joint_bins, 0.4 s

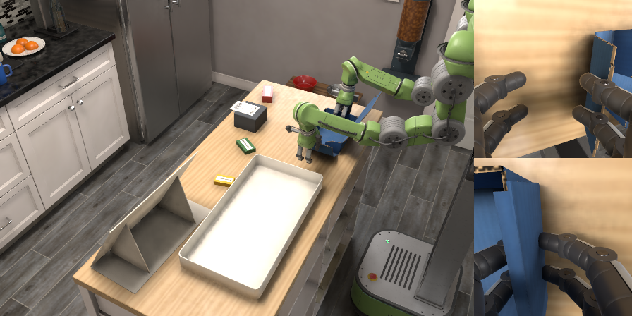R joints -6 -11 48 67 139 129 -128, 487 -128 901, 2 10 -100, -2 -100 -10, 3, tips 18 -26 145, 18 -7 141, -18 -6 142, -18 -25 145. L joints 16 -11 67 47 147 139 -154, 495 230 957, 0 -35 -94, -1 -94 35, 51, tips 18 33 146, 18 -34 147, -18 -34 147, -18 28 145. Torso joints 798. Base. Camera 21 1624 2133, 39 -66 -64, -87 -50 -1

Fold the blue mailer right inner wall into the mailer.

128 128 128 128 128 128 128 0 128 128 128 128 128 128 128 128 128 128 128 128 95 118 139 145 123 139 158 104 128 128 128 128 128 128 128 128 128 128 130 128 128 128 128 128
